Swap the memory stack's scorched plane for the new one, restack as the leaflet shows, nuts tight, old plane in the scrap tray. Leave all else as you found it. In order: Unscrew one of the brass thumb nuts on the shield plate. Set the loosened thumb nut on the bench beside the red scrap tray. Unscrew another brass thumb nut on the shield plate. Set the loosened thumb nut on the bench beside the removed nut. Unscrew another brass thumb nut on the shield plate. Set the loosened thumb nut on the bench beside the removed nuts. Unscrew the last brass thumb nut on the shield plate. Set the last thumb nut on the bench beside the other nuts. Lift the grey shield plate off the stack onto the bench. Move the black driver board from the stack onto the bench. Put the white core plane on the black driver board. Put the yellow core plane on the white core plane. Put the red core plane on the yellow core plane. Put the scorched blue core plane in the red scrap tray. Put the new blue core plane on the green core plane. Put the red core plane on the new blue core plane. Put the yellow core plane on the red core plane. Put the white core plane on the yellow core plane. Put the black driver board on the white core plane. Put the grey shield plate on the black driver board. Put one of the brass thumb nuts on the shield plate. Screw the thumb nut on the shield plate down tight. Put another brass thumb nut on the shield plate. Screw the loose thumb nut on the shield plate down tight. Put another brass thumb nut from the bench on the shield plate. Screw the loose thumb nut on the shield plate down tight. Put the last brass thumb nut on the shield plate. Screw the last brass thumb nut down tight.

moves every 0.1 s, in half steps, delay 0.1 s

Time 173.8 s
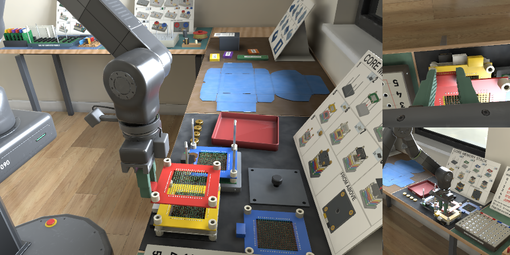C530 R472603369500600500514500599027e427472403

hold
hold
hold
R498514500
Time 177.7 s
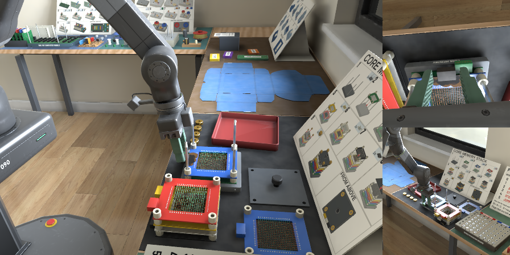C530 R487613412516599498513500599038e434475429

hold
R498498498
R498500500500500500462
R498500500
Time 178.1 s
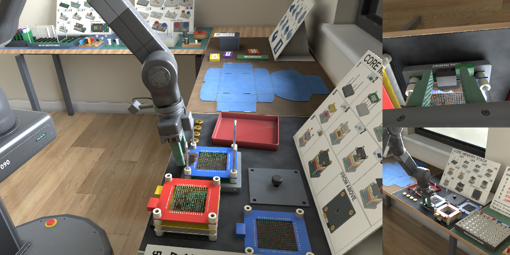C530 R487614412516599498513500599038e435475429

hold
hold
hold
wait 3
R500486500
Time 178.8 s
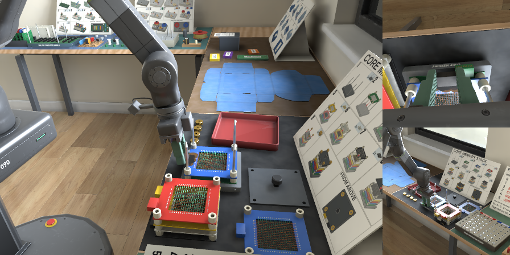C530 R487614412516599498513500599027e435475429

R502470500
R500456500
R500448500
R500442500
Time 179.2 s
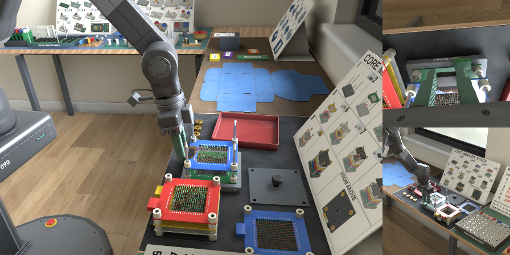C530 R487606412515599498513500599027e430470429

R500440500
R500442500
R500444500
R500450500500500498500
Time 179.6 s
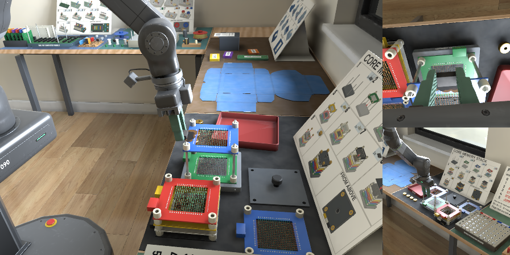C530 R487594412515599498513500599027e422464429

R500458500
R500476500
hold
R498498498
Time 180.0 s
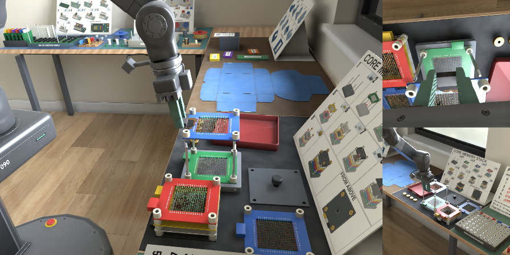C530 R487588412516599498513500599027e418461429

hold
hold
R498498500
R501492504
R503480508
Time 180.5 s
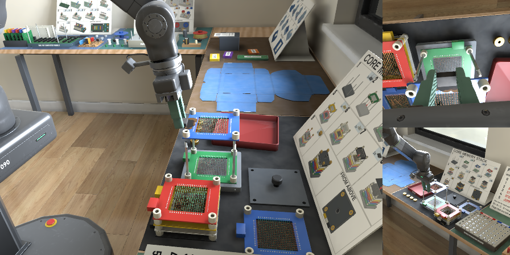C530 R487588412516599498513500599027e418461429

R515478526500502498500
R532490551500504500500
R548502575500504500500
R556506585500504500500
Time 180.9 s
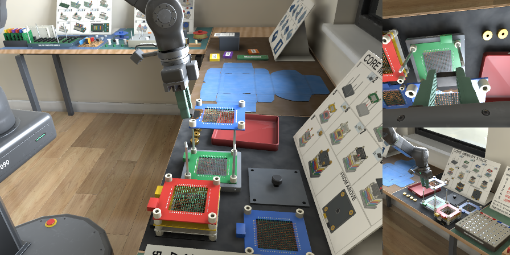C530 R495585422515599497516500599027e420463434

R555506590502504498500
R555506590502504498500
R557508587502504498500
R557514587500504500500
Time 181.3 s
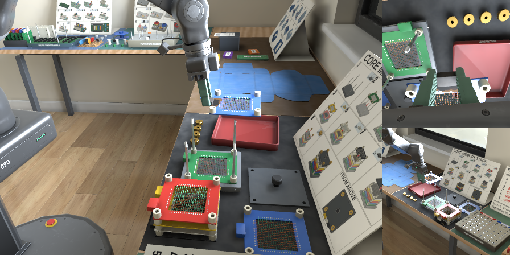C530 R506587439516599497518500598027e425468441

R552528582500504500500
R548548575502506498500
R537568558502506498500
R525584538502504498500
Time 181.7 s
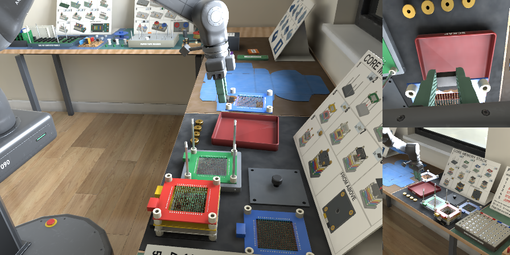C530 R518596457515599496522500597027e435479452

R512578520502504500500
R503556508
R500530500
R498510498500500498500
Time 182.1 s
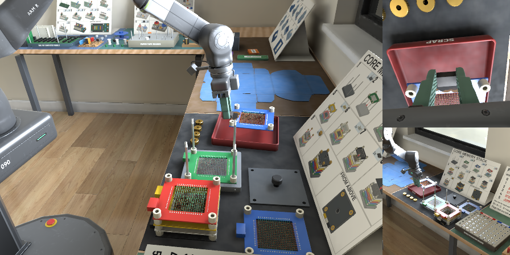C530 R521611461515599497525499597027e443492457

hold
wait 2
R500498498
R498500498
R495510497
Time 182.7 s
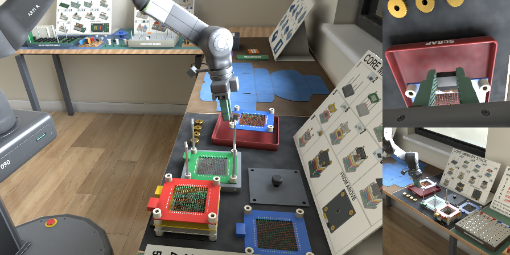C530 R521612461515599496525500597027e443492457

R493524495500498500500
R493536495
R493540495
R495530497
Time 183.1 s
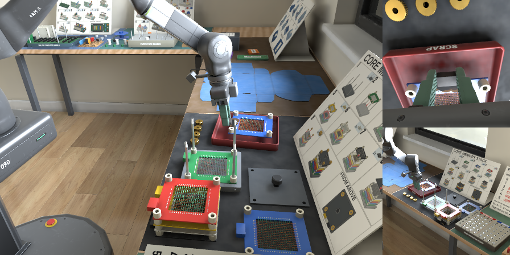C530 R520617460515599497524500597027e445494457

R498518498500500498511
R498506500
R498502500500500500500
hold
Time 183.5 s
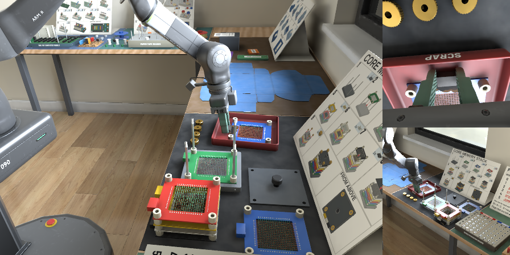C530 R519622460516599496524500597027e446497458

hold
hold
hold
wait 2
R498476498
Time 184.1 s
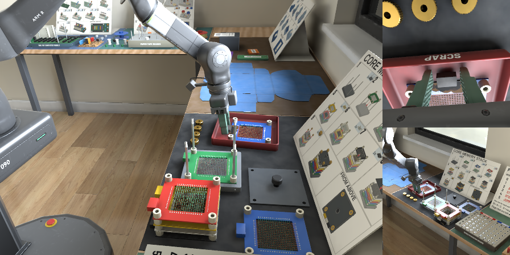C530 R520622460515599496524500597038e446497458

R498452498
R499420494
R497400486500498500500
R496390468500496500500
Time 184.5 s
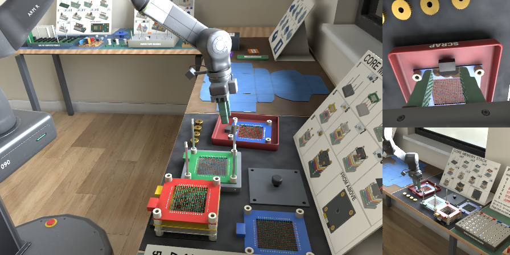C530 R520607459516599497523500597038e441488455

R497396448
R498412423500498500500
R497434403500498500500
R494458389500498500500
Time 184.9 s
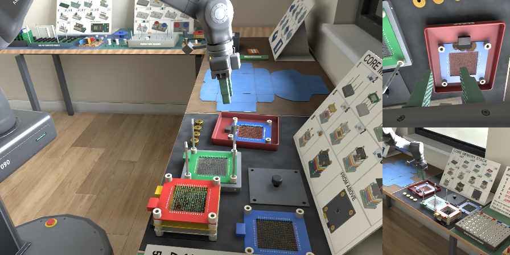C530 R519588443516599497521500598038e434476445

R495476383500496500500
R495488381
R494492379
R494494379498498500500
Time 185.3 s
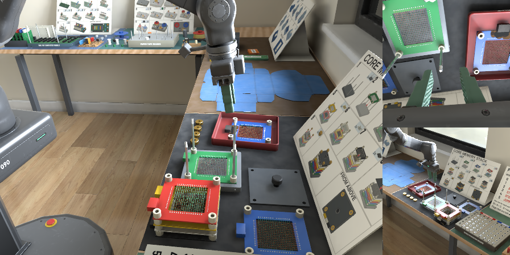C530 R518585420516599498519499598038e433474435

R496496379
R496496379500498500500
R494498379
R495508381500498498500
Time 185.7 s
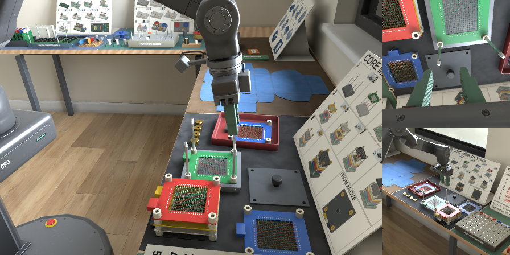C530 R517584394515599498518499598038e434475421

R495522385498496500500
R495546395498496500500
R496570411
R496592436500498498500
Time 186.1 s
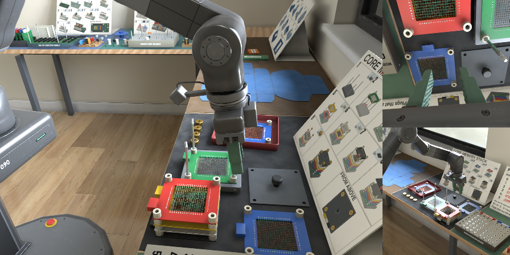C530 R516592369516599498515500599038e437481408

R497598460
R497582482498498500500
R499554494
R498526500
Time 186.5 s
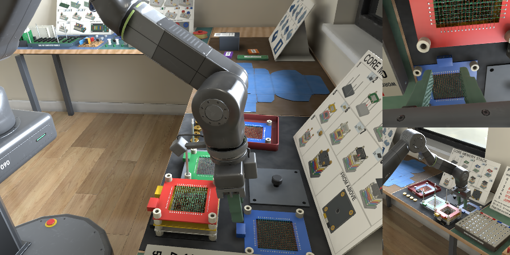C530 R515612362515599498514500599038e445494400

hold
R498498502
hold
hold
hold
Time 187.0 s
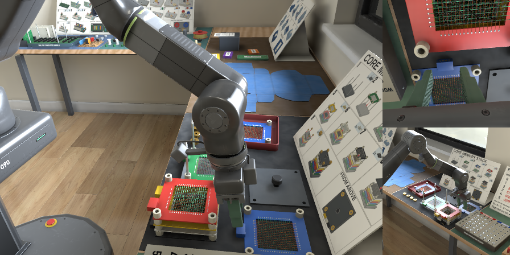C530 R515613362516599498514500599038e445495400

R500518498
R501538496500498500500
R500546498
R500538500
R498524500
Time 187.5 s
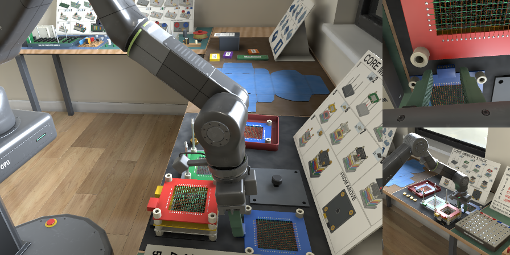C530 R515621361515599498513500599038e448501398

hold
hold
R498498500500500500462
hold
hold
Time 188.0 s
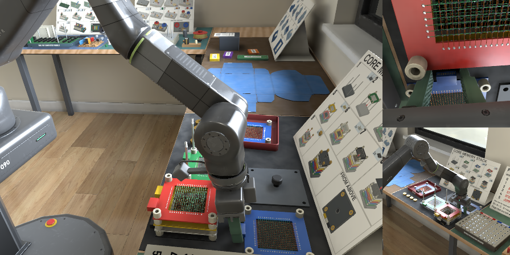C530 R516623361515599498513500599038e449501398

hold
hold
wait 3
R498480502
R498458502
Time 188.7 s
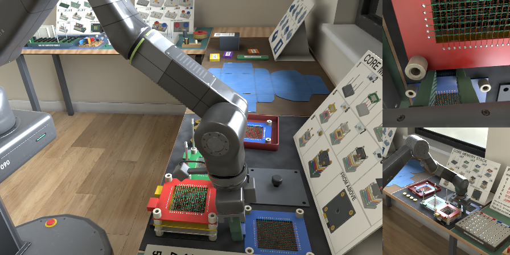C530 R515623361515599498513500599027e448501398

R495426507
R490402514
R483394528
R475400541
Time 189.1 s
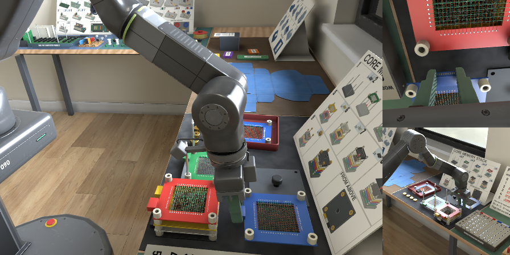C530 R514606363516599498513500599027e441487402

R466412557
R458426571
R450448584
R445466591
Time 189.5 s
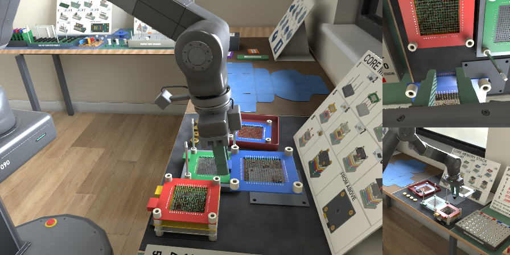C530 R507588377516599498513500599027e430472412

R442482596
R442492596
R442500594
R445502589
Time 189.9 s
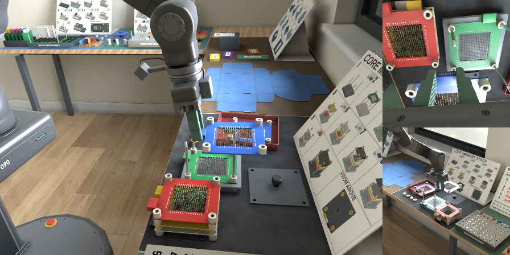C530 R495585398516599497513501599027e420463423

R458500569
R471500544
R486500521
hold
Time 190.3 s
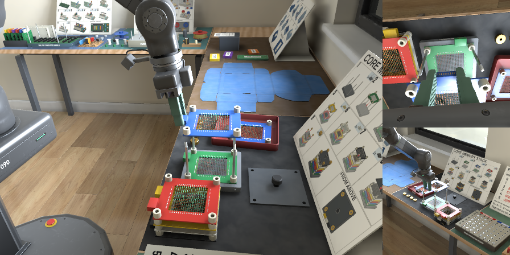C530 R487585411515599497513501599027e416460428

hold
hold
hold
R498510500
R498522502500502498500
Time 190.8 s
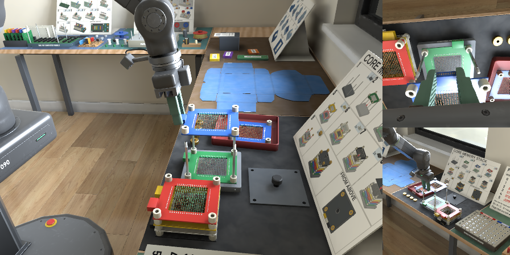C530 R487586412515599498513500599027e417461429

R500524502
R498520500
R498514498
R500510500
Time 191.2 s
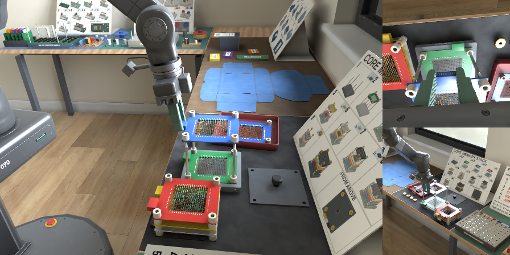C530 R487591412516599497514500599027e419462429

R498506500
hold
hold
hold
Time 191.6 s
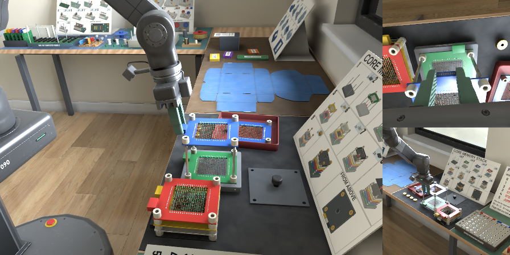C530 R487592412516599497514500599027e420463429

R500510500
R502522500
R502536500
R500544500
R500548500
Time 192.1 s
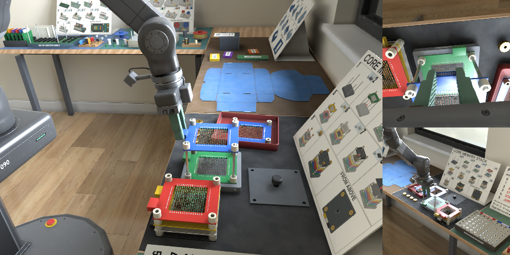C530 R487599412516599498514500599027e426467429

R500548500
R500548500
R500546500
R498534500
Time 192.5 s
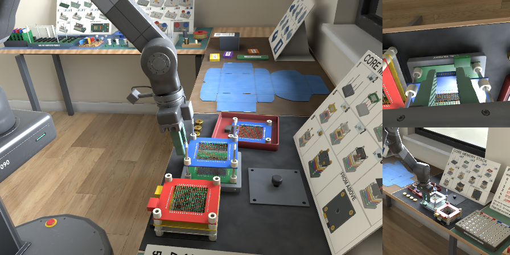C530 R487608412516599497514500599027e431472429

R496522501500500500511
R496510501
R498502500
hold
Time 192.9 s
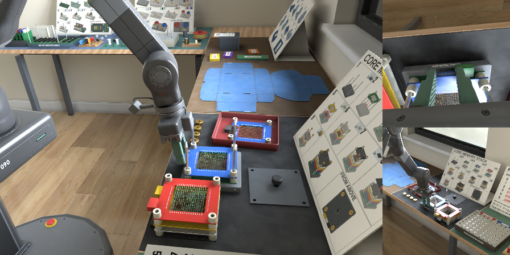C530 R487614412515599497514500599031e435476429

hold
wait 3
R498484498
R495468497
R485454482501500504500
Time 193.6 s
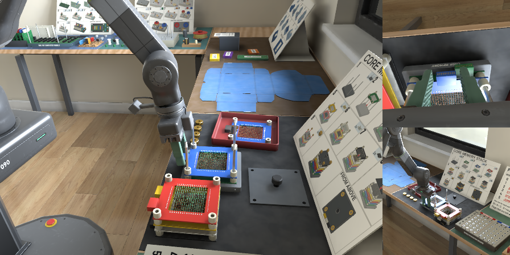C530 R487612412516599497514500599038e433473429

R473452462501500508500
R460466434501500508500
R449482412501500508500
R453490399502500510500
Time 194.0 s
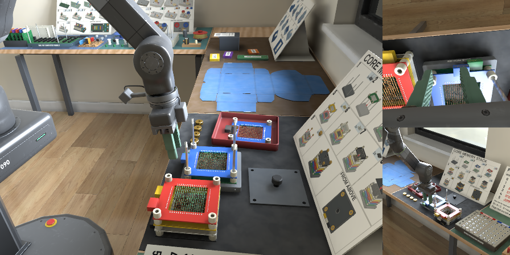C530 R480604401511599498514500599038e426468421

R461490395502500510500
R472490393500500510500
R481490398500500510500
R490494421499500508500
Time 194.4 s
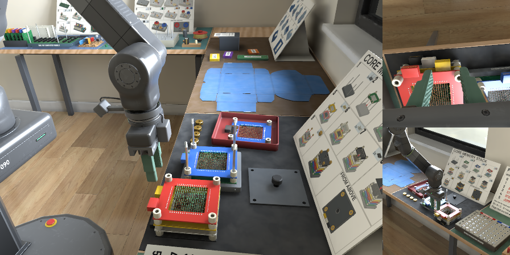C530 R472602378503600500514500599038e425469407

R497496448
R500496476
hold
hold
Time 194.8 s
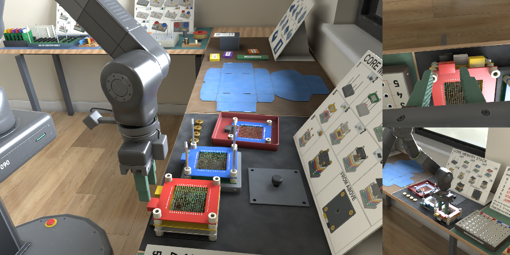C530 R472601368501600500514500599038e425470403

hold
hold
hold
R498520502
R498540502
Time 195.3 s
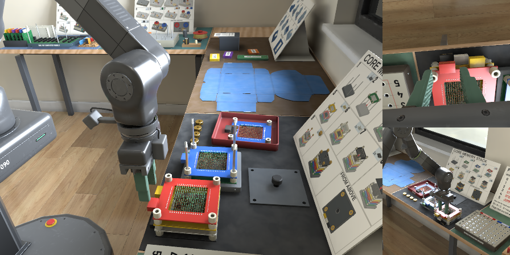C530 R472602368501600500514500599038e425470403

R500546502
R498540502
R498522500500500500500
R498506500
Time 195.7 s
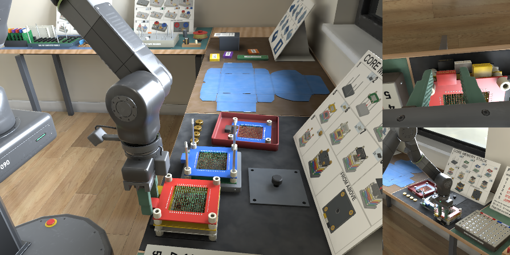C530 R472611369500600500514500599038e430475401

hold
R498498502500500500462
hold
hold
hold
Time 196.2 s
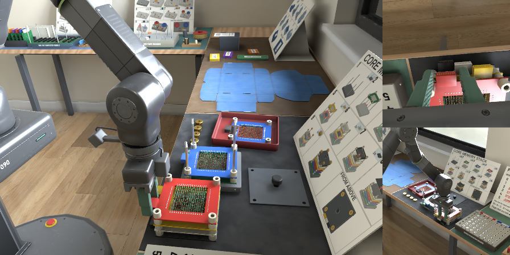C530 R472611369500600500514500599027e430476401

hold
hold
R498480500
R498458500
R500426502
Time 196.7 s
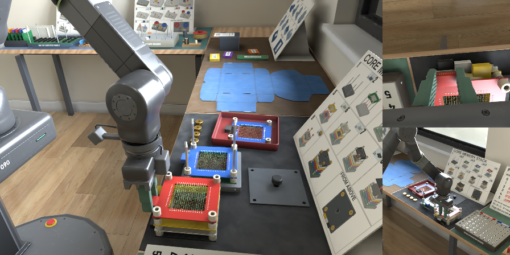C530 R472607369500600500514500599027e428473402

R502404510
R513406536
R524426565
R532456588
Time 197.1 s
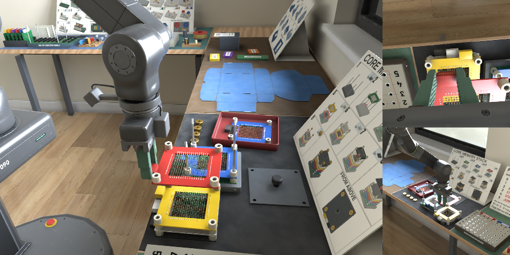C530 R475588376500600500514500599027e419464410

R537482601
R538494607
R537496601
R526496577
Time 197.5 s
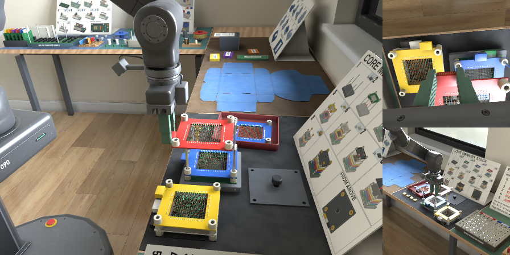C530 R482586396500600499514501599027e420463419

R517496548
R506496523
hold
hold
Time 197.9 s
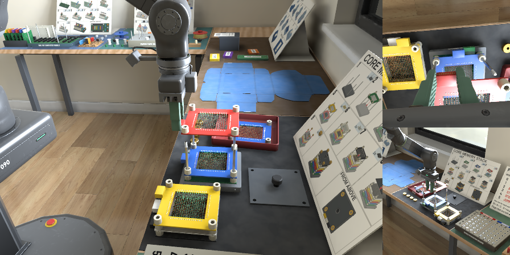C530 R486586405500600500514500599027e421463425

hold
hold
R500510498500498500500
R498522498
R498524498
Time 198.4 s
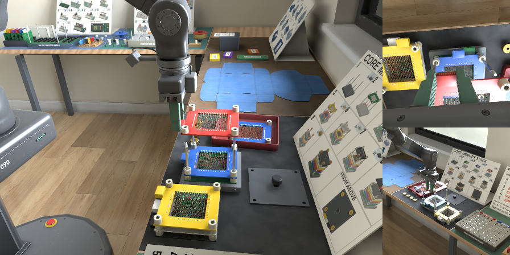C530 R486586405500600500513500599027e422464425

R498520500
R498516500
R498512500
hold
